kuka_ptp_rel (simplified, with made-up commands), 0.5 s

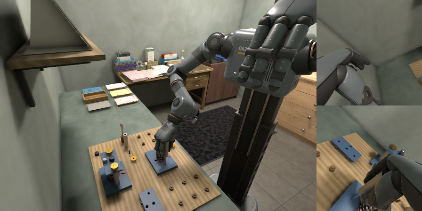R joints 18 50 -57 116 5 -65 74, 506 -139 117, 2 4 -100, 100 -4 2, 17, tips 16 27 124, 25 64 125, 6 58 123, -14 42 56. L joints 153 73 -131 112 107 -57 56, 580 180 586, 0 0 -100, -100 -1 0, 96, tips 17 13 122, 29 -106 123, 6 -107 125, -18 -107 121. Torso joints 828. Base. Camera 918 281 674, -57 -66 -48, -76 65 1

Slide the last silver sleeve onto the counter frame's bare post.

R: GRIP(39.2)
R: SET_thumb({thumb_x 0.8, thumb_y -7.0, thumb_z 0.1})
R: SET_index({index_x 1.1, index_y 7.9, index_z -0.5})
R: SET_middle({middle_x 0.0, middle_y 14.3, middle_z 0.7})
R: SET_ring({ring_x 0.0, ring_y -1.6, ring_z 9.3})
L: PTP_REL {A1 -0.02, A2 -0.06, A3 0.02, A4 -0.03, A5 0.01, A6 0.00, A7 0.02}
